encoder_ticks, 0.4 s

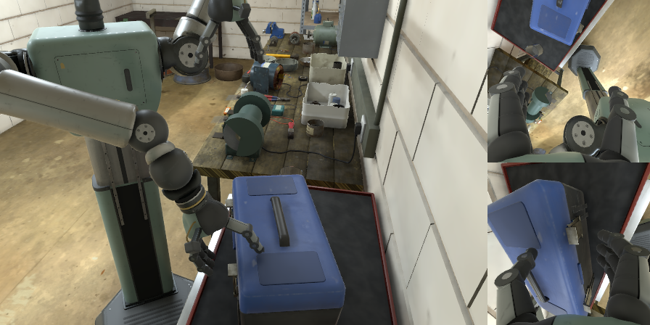R joints 106 -3 -114 77 -43 12 -66, 595 180 1135, 19 40 -90, -40 -80 -44, 97, tips 0 -61 146, 23 53 147, 0 53 147, -23 55 147. L joints 17 146 28 126 -80 71 -131, 291 292 1455, 0 -1 -100, 0 -100 1, 126, tips 0 76 145, 23 -74 147, 0 -74 147, -23 -74 147. Torso joints 894. Camera 1087 12 1687, -79 31 -53, 37 93 0
3258,2018,746,2927,1559,2186,1297,97,0,-61,146,23,53,147,0,53,147,-23,55,147,2243,3710,2369,3483,1133,2852,562,126,0,76,145,23,-74,147,0,-74,147,-23,-74,147,894

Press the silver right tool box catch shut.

3359,2067,783,2984,1516,2253,1325,123,0,-74,146,23,68,147,0,68,147,-23,69,147,2244,3718,2370,3477,1130,2857,554,126,0,76,145,23,-74,147,0,-74,147,-23,-74,147,891
